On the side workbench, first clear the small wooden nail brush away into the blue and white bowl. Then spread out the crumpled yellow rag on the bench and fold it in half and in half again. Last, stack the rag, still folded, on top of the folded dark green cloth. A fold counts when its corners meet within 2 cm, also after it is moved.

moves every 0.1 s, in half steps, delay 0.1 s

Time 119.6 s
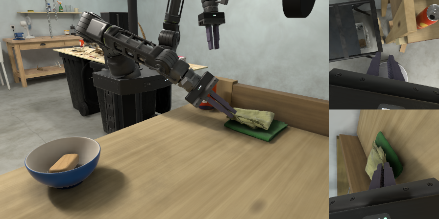C521 R555576434579558480439576477004e432511489 L555537533511597476409500459019e520458628

hold
R504494504500500506505
R510488504498502514500
R516482506498504524500
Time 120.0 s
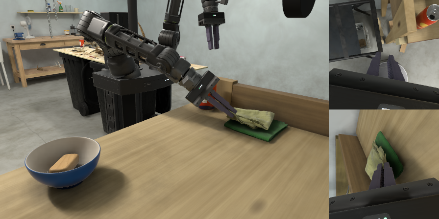C521 R556575434578560480437574477004e433510489 L555537533511597476409500459019e520458628

R518478506499506532500
R520476506499508534500
R520474506497508532500
R520472506497506532500
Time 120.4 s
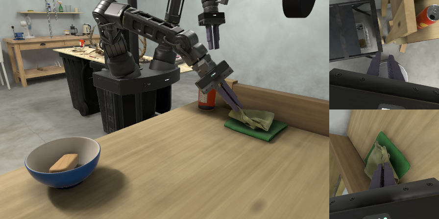C521 R561571434561575477421558479004e448499494 L555537533511597476409500459019e520458628

R522470504497508532500
R530470505495508532500
R534466505492508528500
R538464507492508524500
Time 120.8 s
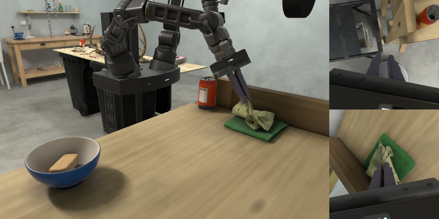C521 R566564435541587471409537482004e466498500 L555537533511597476409500459019e520458628

R540464507492508518500
R542462507492506506500
R540462507492506496500
R532466503494504492500 L498498502
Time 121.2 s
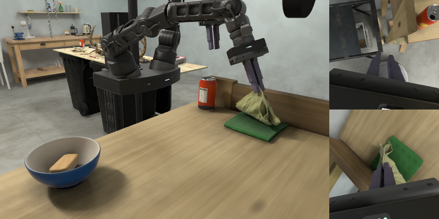C521 R576556436531589465405527486004e486507509 L555537533511597476409500459019e520458628

R524476504496502492500
R512488504
hold
hold
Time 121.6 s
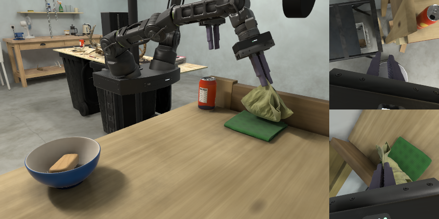C521 R580552437534586462406531486004e493512514 L555537533511597476409500459019e520458628

hold
hold
hold
hold
